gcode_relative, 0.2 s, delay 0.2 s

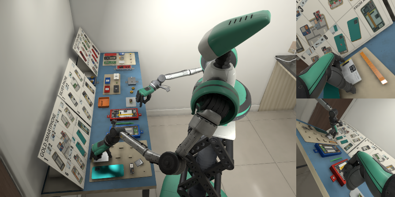R 436 -145 924, 26 35 -90, 55 71 44, 0, tips 21 44 80, 17 47 124, 6 44 74, -10 40 66, -22 39 59. L 540 275 872, 0 0 -100, -93 -38 0, 63, tips 15 7 125, 15 -100 126, 6 -43 74, -10 -40 66, -21 -39 60. Base. Camera 88 1031 1941, 19 -76 -62, -97 -26 2

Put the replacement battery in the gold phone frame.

T2 G91 G1 X0.0 Y0.0 Z0.0 A0.0 B0.0 C0.0 S60.1
T2 M100 (thumb) -0.6 -2.6 -0.2
T2 M100 (index) 0.0 2.9 -0.3
